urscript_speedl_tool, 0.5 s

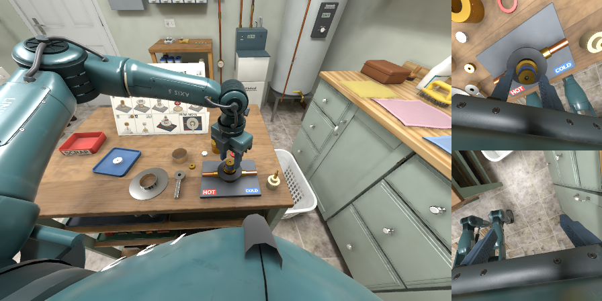R 480 214 123, 0 100 0, 99 0 -17, 110. L 14 367 314, -1 100 0, 74 0 -67, 45. Base. Head 10 46. Camera 470, 0 72 70, 100 0 0

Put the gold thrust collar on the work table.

speedl(in_tool([0.000, 0.000, 0.000, 0.00, 0.00, 0.00]), a=5) # right
rq_move(0) # right
speedl(in_tool([0.000, 0.000, 0.000, 0.00, 0.00, 0.01]), a=5) # left
rq_move(254) # left
set_base([0.000, 0.000, 0.000])
set_head([0.00, 0.00])
